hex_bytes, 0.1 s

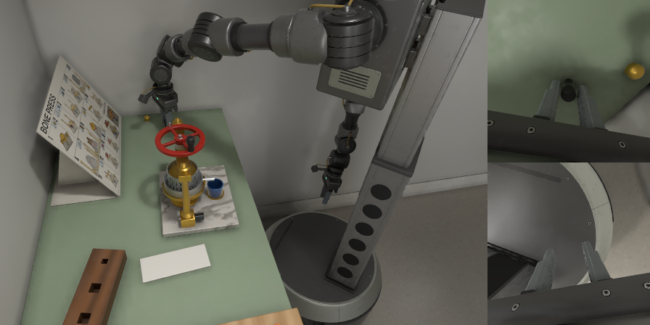R 431 1174 1105, -14 97 -19, 1 19 98, 40. L -239 781 1090, 0 100 0, -56 0 83, 27. Base. Camera 1572, 4 66 75, 100 -6 0

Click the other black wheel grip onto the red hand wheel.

800800800800800800A38804801805800800800FFF800800800
